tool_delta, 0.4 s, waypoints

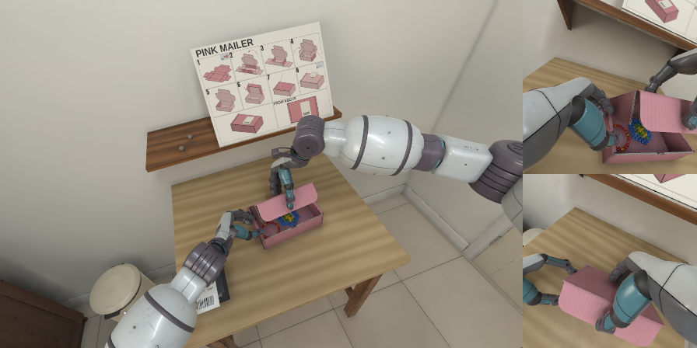R 5 618 495, -8 90 -43, -39 37 84, 92, tips 21 3 154, 29 114 156, 6 116 154. L -99 688 433, 67 65 36, 52 -6 -85, 43, tips 24 -27 153, 31 -89 155, 6 -90 154. Base. Camera 1551, -8 71 70, 99 11 0

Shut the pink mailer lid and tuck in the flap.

R497506511486499497483t500505500i500498499m500498500 L496500504499499499501t498501500i499500500m500501500 B500500500
